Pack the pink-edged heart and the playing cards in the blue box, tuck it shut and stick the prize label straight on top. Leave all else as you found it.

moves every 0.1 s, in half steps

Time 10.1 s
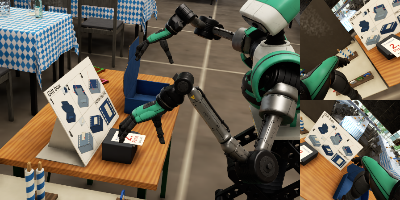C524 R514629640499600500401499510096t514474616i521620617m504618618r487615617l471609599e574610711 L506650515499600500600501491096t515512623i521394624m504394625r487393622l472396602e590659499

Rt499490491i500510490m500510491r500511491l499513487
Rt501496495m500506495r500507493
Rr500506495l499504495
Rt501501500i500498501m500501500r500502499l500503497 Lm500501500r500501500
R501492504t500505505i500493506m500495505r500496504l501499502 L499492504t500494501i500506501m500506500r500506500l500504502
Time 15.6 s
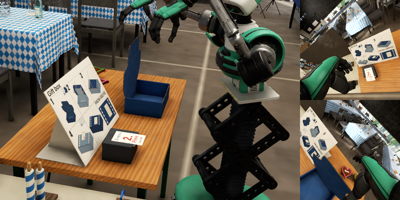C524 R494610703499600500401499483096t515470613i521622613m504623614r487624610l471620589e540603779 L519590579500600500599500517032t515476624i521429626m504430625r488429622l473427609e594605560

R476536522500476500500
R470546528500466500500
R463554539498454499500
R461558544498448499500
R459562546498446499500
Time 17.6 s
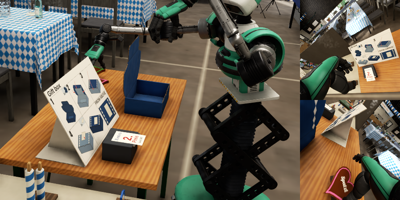C524 R446678721500600500456500410096t515470613i521622613m504623614r487624610l471620589e534630765 L519590580500600500599501517032t515476624i521429626m504430625r488429622l473427609e594605560

R500498500500500500500
R500498500
hold
hold
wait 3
R499498502
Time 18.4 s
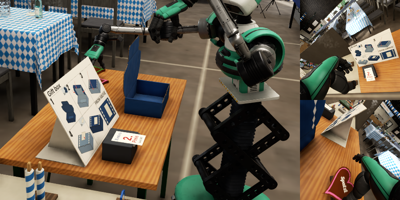C524 R446678721500600500456500410096t515470613i521622613m504623614r487624610l471620589e534630765 L519590580500600500599500517032t515476624i521429626m504430625r488429622l473427609e594605560

hold
hold
hold
R502506501
R504516501
R503528503
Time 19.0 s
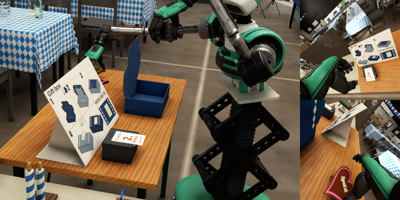C524 R446679722500600500456500410096t515470613i521622613m504623614r487624610l471620589e534631765 L519590580500600500599500517032t515476624i521429626m504430625r488429622l473427609e594605560

R503536503
R503542503499498502500
R503544503
R504538501
R503530499e499504496
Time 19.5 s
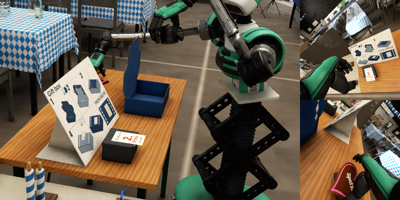C524 R446688722500600500457500410096t515470613i521622613m504623614r487624610l471620589e535635764 L519590580500600500599500517032t515476624i521429626m504430625r488429622l473427609e594605560

R501520498
R500512500
R500506500
hold
hold
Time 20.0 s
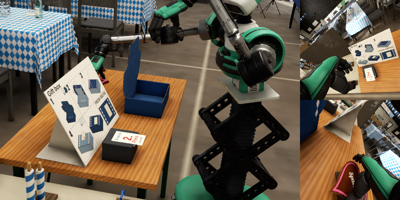C524 R446692722499600500457500410096t515470613i521622613m504623614r487624610l471620589e535635763 L519590580500600500599500517032t515476624i521429626m504430625r488429622l473427609e594605560

hold
Rt500506503i500495504m500494504r500495504l501495505
Rt500511507i500490508m500489508r500489508l501489509
Rt500511507i500488508m500488508r500488508l501488510
Ri500487507m500488507r500488508l500489508
Rt500495497i500495503m500487504r500488505l500490507
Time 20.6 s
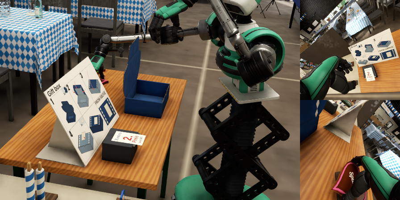C524 R446692722499600500457500410096t515478619i521612621m504611624r487610620l472606601e535635763 L519590580500600500599500517032t515476624i521429626m504430625r488429622l473427609e594605560

Rt500496496i500496501m500500499r500495503l500497502
Rt500507502i500494502m500502498
Rt500519507i500493502m500503498
R500496500t500514506i500490503m500496501
R500492500t500512504i499484505m500492503r500497500l500499501
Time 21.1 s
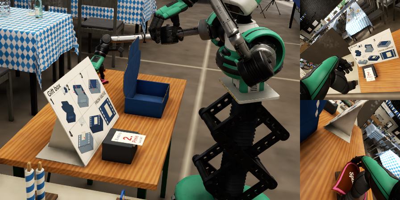C524 R446692722499600500457500410096t515483620i522611621m504612622r487607622l472604602e535635763 L519590580500600500599501517032t515476624i521429626m504430625r488429622l473427609e594605560

R500480500t500509502i499481506m500489503l500498501
R502462501t498509501
R508440502i499481505r500498501
R519422508t496510502m501492501r501498501l500502499
R531410514
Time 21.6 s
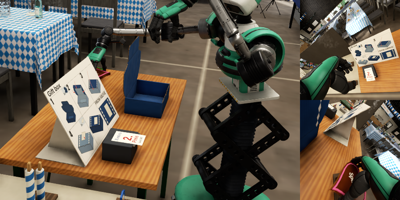C524 R449679723499600500457500410096t516482619i522609623m504609624r487604622l472601604e536632768 L519590580500600500599500517032t515476624i521429626m504430625r488429622l473427609e594605560

R543406517499498497500
R552404522
R559404525499496497500e532466560
R561404525
R562404523t498510502
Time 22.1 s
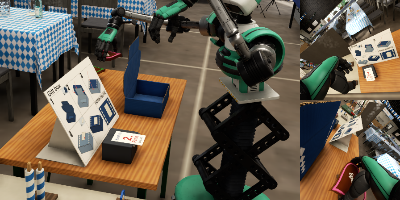C524 R462655729500600499458499409096t515481620i522609623m504609624r488604622l472602603e544625784 L519590580500600500599500517032t515476624i521429626m504430625r488429622l473427609e594605560

R561402519499496497500
R563402513
R564404503497494497500t497509502i498483505r500499500
R567408493497492495500
R574414485497492495500e516472517
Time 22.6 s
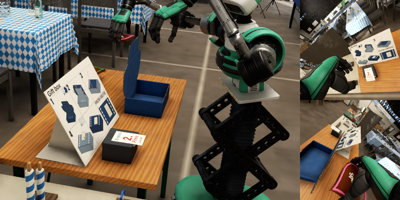C524 R479631730501600498463499407096t515481619i522610623m504609624r487604622l472602603e550618792 L519590580500600500599500517032t515476624i521429626m504430625r488429622l473427609e594605560

R582424479499492497500
R590440473499490497500t498508502i498481505
R597454469497490497500
R602472467497490497500
R604492463497490497500
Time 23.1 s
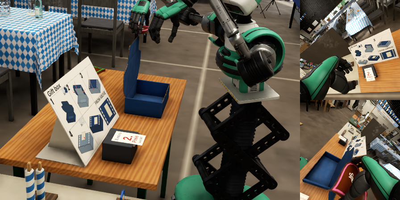C524 R503620723502600497470498405096t515481619i522609623m504609624r487604622l472602603e557614798 L519590580500600500599500517032t515476624i521429626m504430625r488429622l473427609e594605560

R600510455499488497500
R591526449499488497500
R577544442499488497500
R559562439500490500500e505506504
R538576437500490500500
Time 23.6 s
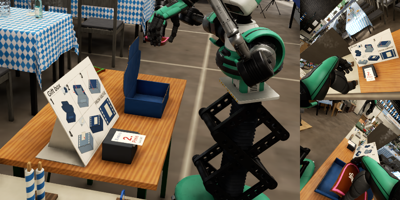C524 R521628710503600497478498402096t515481619i522609623m504609624r487604622l472602603e562615801 L519590580500600500599500517032t515476624i521429626m504430625r488429622l473427609e594605560

R520586441500490500500
R504596447499490502500m501493501r501498500
R493602454501492503500
R487606460501492503500
R483608467501494504500
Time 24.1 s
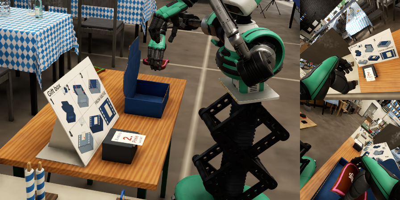C524 R522656697502600499487499401096t515481619i522609623m504609624r488603622l472602603e556623796 L519590580500600500599501517032t515476624i521429626m504430625r488429622l473427609e594605560

R482604476501494504500
R483594480t499508502i498481505r500497501e492528485
R486574485501496503500
R490550491
R495528496499498502500
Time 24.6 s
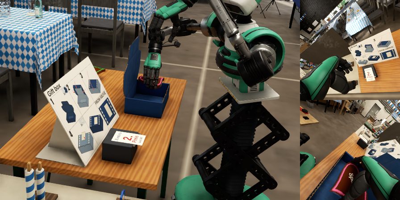C524 R518675693500600500490500400096t515480619i522608623m504608624r487602623l472602603e554630792 L519590580500600500599500517032t515476624i521429626m504430625r488429622l473427609e594605560

R498512499m501495501r501499500
R498502499
hold
hold
R498508499
R496522501
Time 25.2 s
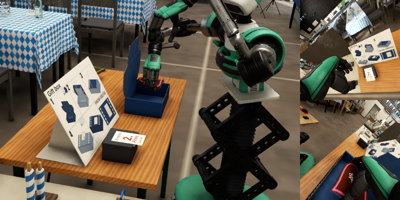C524 R518676693500600500490500400096t515480619i522608623m504608624r488602622l472602603e554631792 L519590580500600500599500517032t515476624i521429626m504430625r488429622l473427609e594605560

R494540500
R494554498
R496566499
R498572499
R500564500
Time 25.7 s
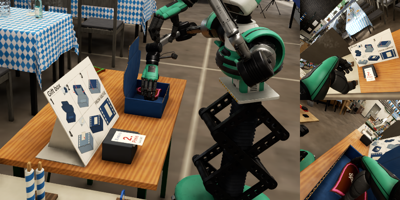C524 R516691692500600500490500400096t515480619i522608623m504608624r488602622l472602603e555636791 L519590580500600500599500517032t515476624i521429626m504430625r488429622l473427609e594605560

R502552501
R499536502501500503500
R500526500
R500514500
R500508500
